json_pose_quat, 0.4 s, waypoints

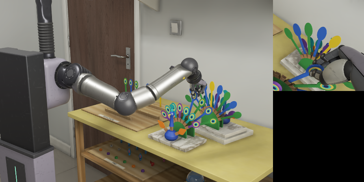R 396 -542 209, 15 26 -95, 97 -25 8, 0, tips 13 35 104, 20 43 105, 6 44 104, -9 35 47. Base. Camera -975 -1233 660, 78 57 -27, 59 -81 -1
{"arm": {"position": [0.396, -0.542, 0.209], "rotation": [0.060, -0.777, -0.610, -0.141], "gripper": 0.000, "thumb": [0.013, 0.035, 0.104], "index": [0.020, 0.043, 0.105], "middle": [0.006, 0.044, 0.104], "ring": [-0.009, 0.035, 0.047]}, "base": [0.000, 0.000, 0.000]}

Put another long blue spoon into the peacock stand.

{"arm": {"position": [0.395, -0.541, 0.205], "rotation": [0.060, -0.777, -0.610, -0.140], "thumb": [0.018, 0.069, 0.081], "index": [0.014, 0.023, 0.094], "middle": [0.003, 0.027, 0.094]}}
